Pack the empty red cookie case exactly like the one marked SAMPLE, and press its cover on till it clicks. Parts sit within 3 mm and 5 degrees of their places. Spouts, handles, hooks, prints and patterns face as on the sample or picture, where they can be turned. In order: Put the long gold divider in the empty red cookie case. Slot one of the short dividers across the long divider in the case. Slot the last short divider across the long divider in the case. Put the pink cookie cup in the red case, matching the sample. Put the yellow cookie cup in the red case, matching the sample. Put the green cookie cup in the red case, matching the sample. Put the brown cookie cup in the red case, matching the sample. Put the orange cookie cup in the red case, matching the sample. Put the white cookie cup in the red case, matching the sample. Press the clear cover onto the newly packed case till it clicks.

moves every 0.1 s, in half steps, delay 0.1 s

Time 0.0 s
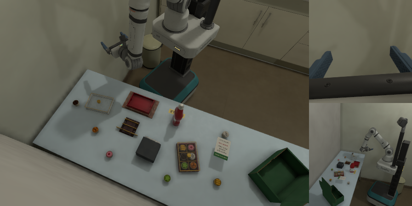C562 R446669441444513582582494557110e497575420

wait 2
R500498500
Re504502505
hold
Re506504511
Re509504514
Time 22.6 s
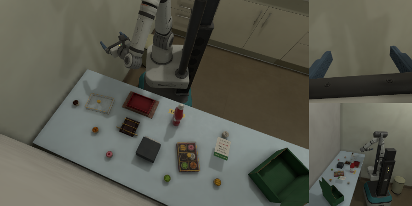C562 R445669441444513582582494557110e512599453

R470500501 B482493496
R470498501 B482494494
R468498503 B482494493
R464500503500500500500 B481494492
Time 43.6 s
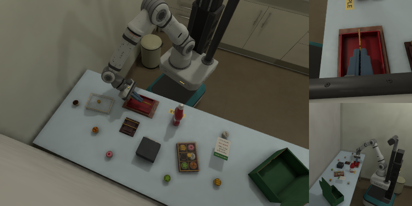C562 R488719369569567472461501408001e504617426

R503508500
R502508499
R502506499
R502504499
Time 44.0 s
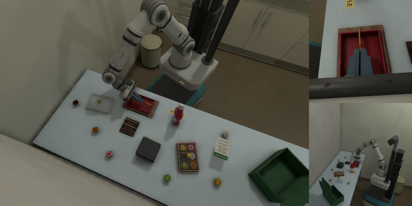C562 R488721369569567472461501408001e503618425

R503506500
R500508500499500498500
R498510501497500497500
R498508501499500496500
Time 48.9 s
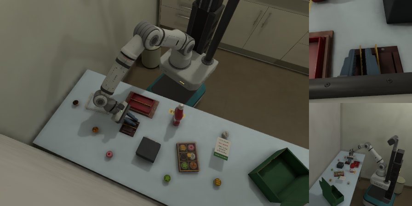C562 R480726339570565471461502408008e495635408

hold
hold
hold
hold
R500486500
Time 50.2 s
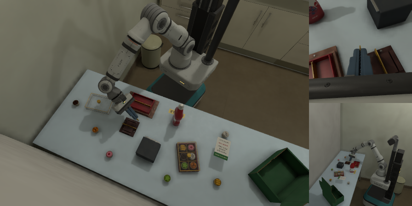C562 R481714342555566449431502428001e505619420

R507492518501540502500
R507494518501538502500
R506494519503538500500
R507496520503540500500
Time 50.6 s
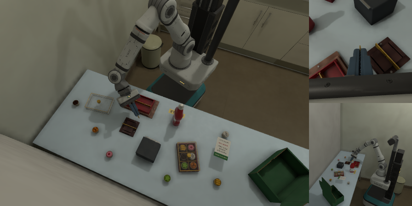C562 R483713345538567436413502451001e514611428

R507498520501540502500
R507500520501538502500
R506500522501538502500
R508500522501540502500
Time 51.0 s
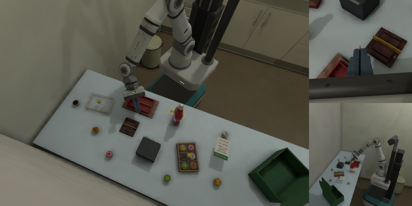C562 R484713350518568429403502478001e522606434

R508500522501540502500
R506500522503538500500
R506502522501538502500
R507502523501538502500
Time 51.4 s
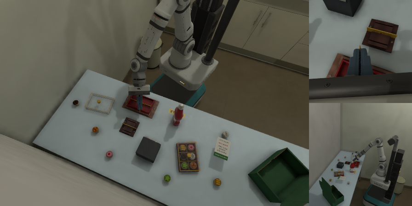C562 R486713354496569428400501506001e531602440

R507504523501538502500
R506504522502534499500
R506506519502528499500
R507508518500522500500
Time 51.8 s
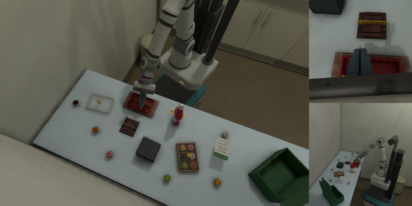C562 R487714359479570432405501530001e537600443

R507512518501518502500
R505520512
R501522507500506500500
R500516503
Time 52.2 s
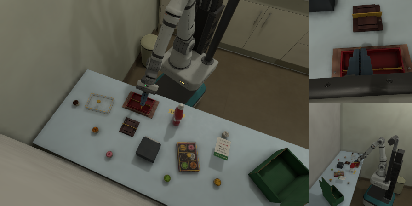C562 R488718362472570434408500538001e537600442

hold
hold
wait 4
R500502500502500499500
R500506500
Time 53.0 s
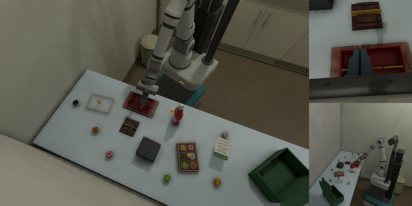C562 R488719362472570434408500539001e537600441

R501508502500500497500
R501508502
R500508500
R499506498
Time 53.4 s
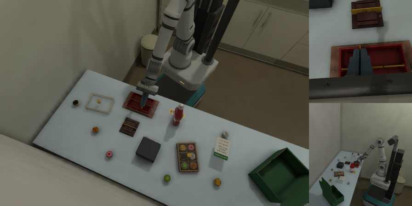C562 R488720362473570434408501539001e536601440

R499506498
R499506498
R500508500498500501500
R501508502494500502500
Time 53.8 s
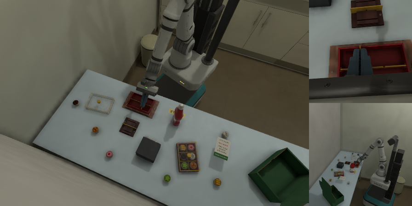C562 R488722362473570434408501539001e535601439

R501508502494500502500
R501508502494502502500
R500506500
R500506500497500503500
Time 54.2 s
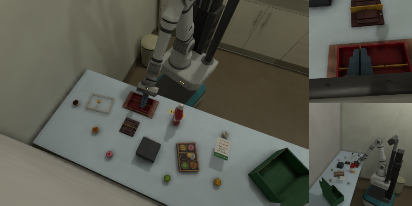C562 R488723362471567432408501540001e533602437

R500504500
R501506502
hold
R500502500
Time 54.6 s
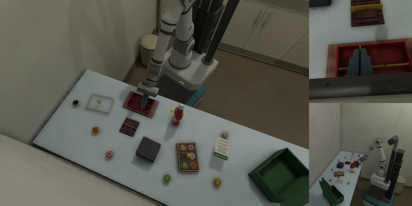C562 R488725362471566431408500539001e532603436

hold
hold
R500500500500500500515
hold
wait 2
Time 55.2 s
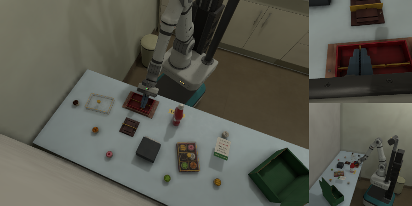C562 R488725362471566431408501539007e532603435

hold
hold
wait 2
R500482500500500500508
R497466497499498498500
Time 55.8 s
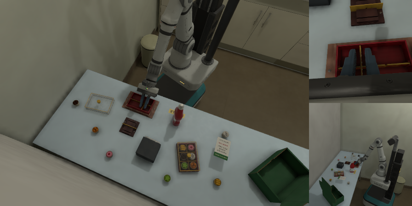C562 R488725362471566431408501539016e533602437

R494466490499490498500
R489478481500482500500
R488488476500478500500
R492492478500474500500
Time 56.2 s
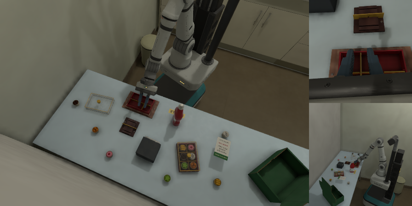C562 R487718359477566428405501531024e533602439

R493496480500470500500
R493496480498468501500
R492496478500466500500
R490496477500462500500
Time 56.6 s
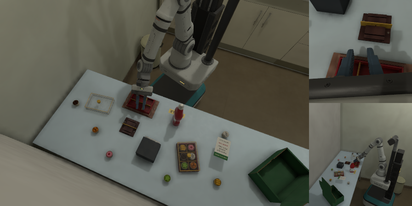C562 R485718355493566425401501510024e527604437

R490498477500462500500
R492498478499462498500
R493498477499462498500
R492498478500462500500
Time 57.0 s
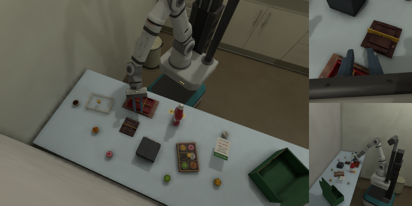C562 R483717350515565426402502482024e519608432

R492500478500462500500
R490498479500462500500
R490498479500462500500
R491498481500462500500
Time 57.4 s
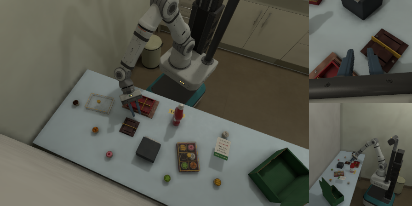C562 R481717345535566433410502456024e511613426

R491500481499462498500
R489500481499462498500
R489498481499462498500
R490498482500462500500
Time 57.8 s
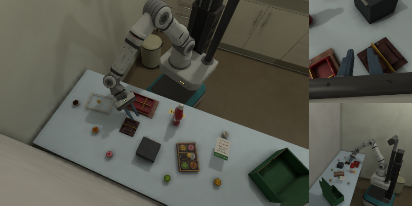C562 R479717341552565445426503433024e503621419

R490498482500462500500
R489498481499462498500
R487500479499464498500
R487500479498468501500
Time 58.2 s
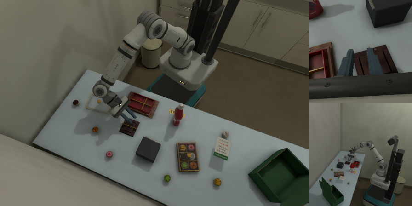C562 R476716337566564461448503415024e497631411

R486498481498478501500
R486498481500488500500
hold
R498500494500498500500
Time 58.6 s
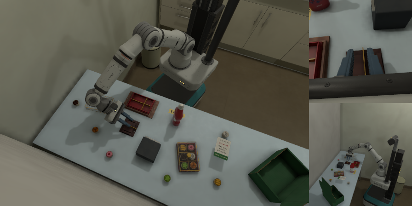C562 R473716333571565471460502408024e494638407

R500498500
hold
hold
hold
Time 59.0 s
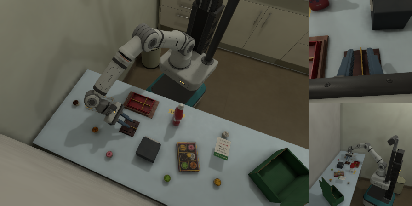C562 R473716333571564471461502408024e494638406

hold
R509510498
R516522494
R518534493
R515540495
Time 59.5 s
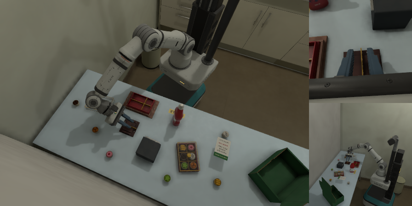C562 R475719332571564471461502408024e494639405

R509536498
R504524499
R500512500
hold
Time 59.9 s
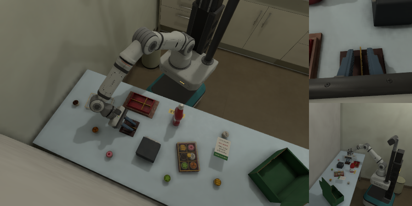C562 R477726332571564471461502408024e493641404

hold
R500498500499500498476
hold
hold
